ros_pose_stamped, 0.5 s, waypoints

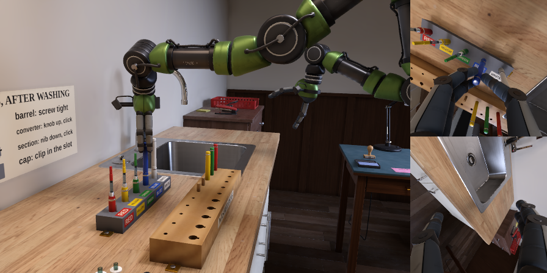R 392 -339 201, 67 -27 -70, 64 -27 72, 126, tips 0 -75 146, 12 74 147, -12 74 147. L 720 180 144, -9 15 -98, 39 -90 -18, 4, tips 0 13 146, 12 -9 147, -12 -7 147. Base. Camera 306 1034 365, 27 -94 -20, -96 -28 2
right_pose: {position: {x: 0.3922, y: -0.3389, z: 0.2014}, orientation: {x: 0.765, y: 0.513, z: 0.219, w: 0.322}}
right_gripper: {position: 0.1261}
right_thumb: {thumb_x: 0.0000, thumb_y: -0.0749, thumb_z: 0.1456}
right_index: {index_x: 0.0115, index_y: 0.0737, index_z: 0.1467}
right_middle: {middle_x: -0.0115, middle_y: 0.0737, middle_z: 0.1467}
left_pose: {position: {x: 0.7203, y: 0.1798, z: 0.1442}, orientation: {x: -0.975, y: -0.204, z: 0.027, w: 0.084}}
left_gripper: {position: 0.0042}
left_thumb: {thumb_x: 0.0000, thumb_y: 0.0129, thumb_z: 0.1456}
left_index: {index_x: 0.0115, index_y: -0.0094, index_z: 0.1469}
left_middle: {middle_x: -0.0115, middle_y: -0.0075, middle_z: 0.1470}
base: {forward: 0.0000, left: 0.0000, turn_left: 0.000}

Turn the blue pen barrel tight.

right_pose: {position: {x: 0.3931, y: -0.3383, z: 0.2013}, orientation: {x: 0.765, y: 0.513, z: 0.219, w: 0.322}}
right_index: {index_x: 0.0115, index_y: 0.0736, index_z: 0.1468}
right_middle: {middle_x: -0.0115, middle_y: 0.0736, middle_z: 0.1468}
left_pose: {position: {x: 0.7170, y: 0.1792, z: 0.1411}, orientation: {x: -0.912, y: 0.373, z: -0.001, w: 0.169}}
left_gripper: {position: 0.0000}
left_thumb: {thumb_x: 0.0000, thumb_y: -0.0043, thumb_z: 0.1383}
left_index: {index_x: 0.0115, index_y: 0.0019, index_z: 0.1413}
left_middle: {middle_x: -0.0115, middle_y: 0.0033, middle_z: 0.1416}
base: {forward: 0.0001, left: -0.0001, turn_left: 0.000}
